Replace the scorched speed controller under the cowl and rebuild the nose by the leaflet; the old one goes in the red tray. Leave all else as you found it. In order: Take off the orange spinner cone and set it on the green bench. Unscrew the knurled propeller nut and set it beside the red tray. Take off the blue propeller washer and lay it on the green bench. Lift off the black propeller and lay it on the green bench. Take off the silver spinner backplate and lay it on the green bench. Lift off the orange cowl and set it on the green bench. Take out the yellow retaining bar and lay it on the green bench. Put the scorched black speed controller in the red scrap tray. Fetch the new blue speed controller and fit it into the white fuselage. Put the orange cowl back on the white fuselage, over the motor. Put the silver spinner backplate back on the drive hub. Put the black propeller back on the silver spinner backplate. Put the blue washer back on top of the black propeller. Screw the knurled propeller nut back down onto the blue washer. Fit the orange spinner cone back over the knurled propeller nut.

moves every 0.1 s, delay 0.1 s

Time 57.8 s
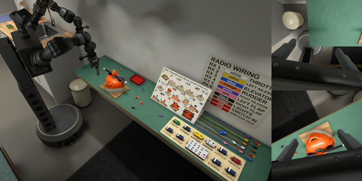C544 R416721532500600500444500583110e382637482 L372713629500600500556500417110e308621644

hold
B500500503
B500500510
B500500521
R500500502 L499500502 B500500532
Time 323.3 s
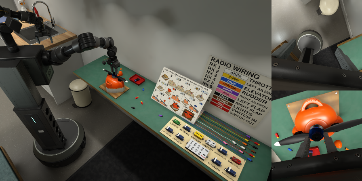C544 R452738551500600500426500567038e418640506 L281713634500600500600500508110e236621585

R502487516500498500520
R505501531500496500500
R507514544500495500500
R509525552500495500500
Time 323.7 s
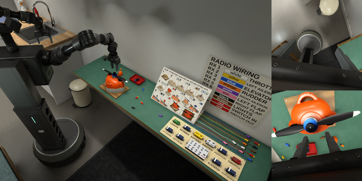C544 R454738563500600500423500564058e422641515 L280713634500600500600500508110e236621585

R509531554500495500500
R508534553500495500500
R507536551500494500500
R507538547500495499500
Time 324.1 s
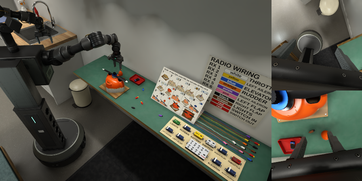C544 R458751585499600500418500557058e432655535 L281713634500600500600500508110e236621585

R507539541501496499500
R505532528501497499500
R503524515
R501511506
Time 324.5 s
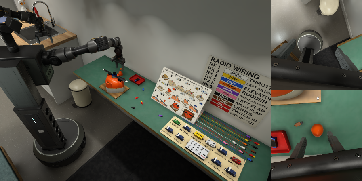C544 R461764597499600500416500554058e435667546 L281713634500600500600500508110e236621585

hold
R500499500
hold
hold
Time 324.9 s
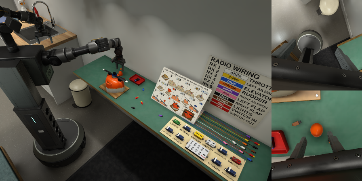C544 R461766598500600500416500554058e436671547 L280713634500600500600500508110e236621585

hold
R500510500500499500500
R500520501
R500528501e503519505
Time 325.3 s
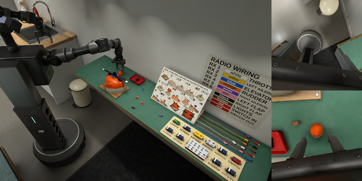C544 R461769598500600500415500553058e436671548 L280713634500600500600500508110e236621585

R501529501500500500497e502517505
R500525500500500500496e502518503
R500519500e502517501
R500509500500500500497e501508500
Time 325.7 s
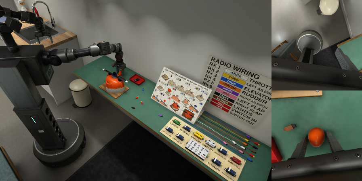C544 R461780598500600500415500553054e437680550 L281713634500600500600500508110e236621585

hold
R499500500500500500497
hold
R500499500500500500497
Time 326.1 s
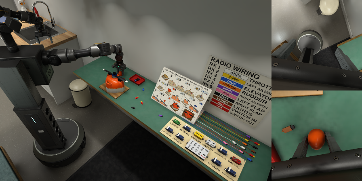C544 R461782598500600500415500553048e437682550 L281713634500600500600500508110e236621585

hold
R500500499500500500497
hold
hold
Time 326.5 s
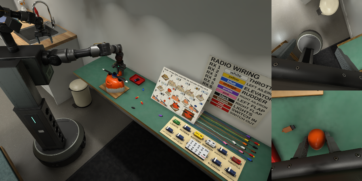C544 R461782598500600500415500553044e437682550 L281713634500600500600500508110e236621585

R500491500
R499480499
R498466492500500499500
R496457483
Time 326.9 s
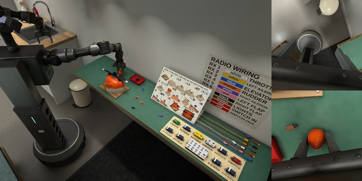C544 R461777598500600500415500553044e437678549 L281713634500600500600500508110e236621585

R495450473
R494450465
R493452460
R493455457
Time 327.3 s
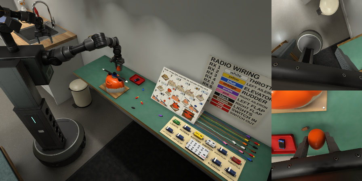C544 R459756586501600500415501553044e433658540 L280713634500600500600500508110e236621585

R492458455
R492461454
R492465451
R491471452
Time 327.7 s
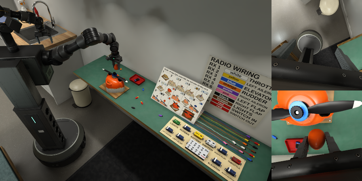C544 R455739567501600500415500553044e424641523 L281713634500600500600500508110e236621585

R492485460
R495499471
R498509483
R500514494
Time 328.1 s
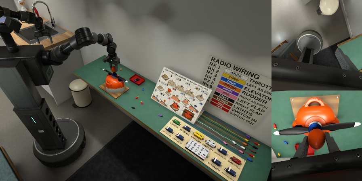C544 R452735551501600500415500553044e416635508 L280713634500600500600500508110e236621585

R500510499
hold
hold
R499499500
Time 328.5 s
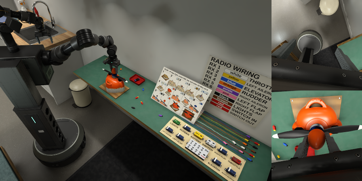C544 R452738551500600500415500553044e417637508 L281713634500600500600500508110e236621585

hold
R500502500500500500496
R500504500
R500505500
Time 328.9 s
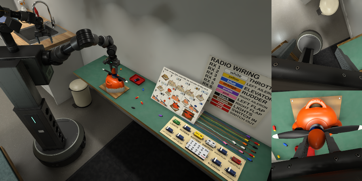C544 R452739551500600500415500553044e417637508 L281713634500600500600500508110e236621585

R500504500
R500503500
hold
hold
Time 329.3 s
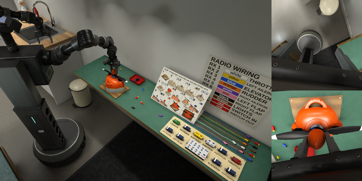C544 R452740551500600500415500553044e418638508 L281713634500600500600500508110e236621585

hold
R499504500
R499507500
R500508500
R500506500
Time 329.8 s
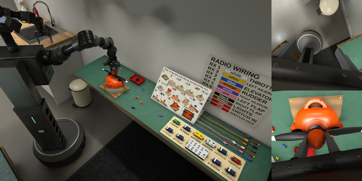C544 R452742551500600500415500553044e419639509 L280713634500600500600500508110e236621585

R500504500
hold
hold
hold
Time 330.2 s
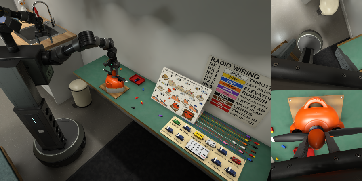C544 R452744551500600500415500553044e419640509 L280713634500600500600500508110e236621585

R500501500500500501490
R500503500
R500504500
R500505500
R500506500
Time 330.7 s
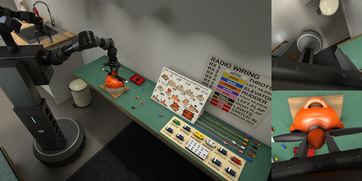C544 R452744551500600500415500553044e420640509 L280713634500600500600500508110e236621585

R500507500
hold
R500508500
R500509500
R500510500
R500510501
